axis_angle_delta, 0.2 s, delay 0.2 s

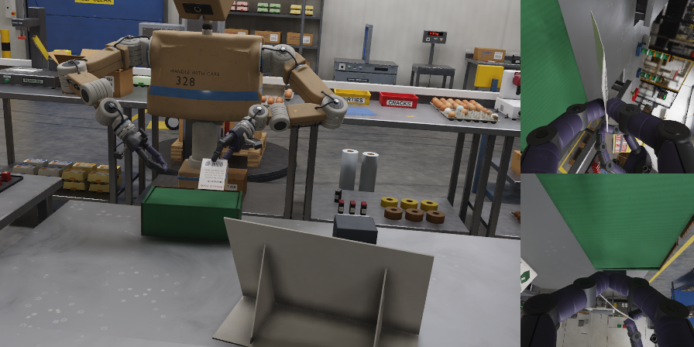R 493 -71 195, 12 73 -68, -99 15 -2, 0, tips 0 -6 145, 0 8 146. L 464 84 225, 74 -51 -44, 50 -2 87, 0, tips 0 6 146, 0 -7 146. Base. Camera 2075 226 693, -95 0 -30, -2 100 6

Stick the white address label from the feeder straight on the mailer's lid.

right position: 0.9 1.5 0.3; rotation: -0.89 0.14 0.43 18.8; thumb: 0.0 0.2 -0.1; index: 0.0 -0.3 -0.1
left position: -1.4 -7.9 -1.6; rotation: -0.25 0.89 0.38 2.5; thumb: 0.0 -0.8 -0.4; index: 0.0 1.1 -0.5
